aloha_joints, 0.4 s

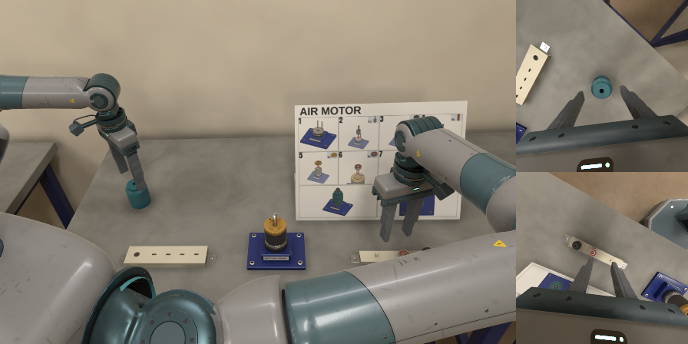R joints 112 66 -122 102 -83 78 -2, 559 -471 945, -1 0 -100, -56 83 1, 43. L joints 96 45 -99 112 -88 84 38, 564 222 948, 0 0 -100, 48 88 0, 87. Torso joints 700. Base. Camera -98 -412 1654, 71 28 -65, 32 -94 -6
[1.671, 0.780, -1.725, 1.951, -1.543, 1.463, 0.667, 0.68, 1.963, 1.154, -2.122, 1.776, -1.451, 1.358, -0.026, 0.34, 0.700, 0.000, 0.000, 0.000]

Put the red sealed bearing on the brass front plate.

[1.671, 0.780, -1.725, 1.951, -1.543, 1.463, 0.667, 0.68, 1.888, 1.168, -2.129, 1.698, -1.486, 1.295, -0.106, 0.34, 0.700, 0.000, 0.000, 0.000]
